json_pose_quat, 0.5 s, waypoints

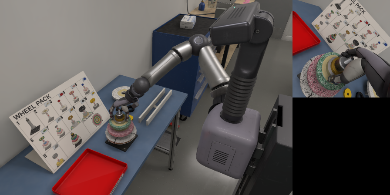R 511 -31 147, -3 17 -99, 97 23 1, 55, tips 13 5 105, 20 72 105, 6 72 105, -9 34 55. Base. Camera 49 566 806, 38 -71 -59, -88 -47 0
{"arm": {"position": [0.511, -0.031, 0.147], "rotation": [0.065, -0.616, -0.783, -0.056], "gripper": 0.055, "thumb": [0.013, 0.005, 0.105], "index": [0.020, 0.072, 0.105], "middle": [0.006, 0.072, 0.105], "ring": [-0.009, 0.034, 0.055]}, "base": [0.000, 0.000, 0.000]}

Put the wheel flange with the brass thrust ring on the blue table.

{"arm": {"position": [0.510, -0.031, 0.209], "rotation": [0.066, -0.617, -0.783, -0.055], "gripper": 0.037, "thumb": [0.014, 0.027, 0.102], "index": [0.019, 0.060, 0.104], "middle": [0.005, 0.059, 0.103], "ring": [-0.009, 0.034, 0.051]}}
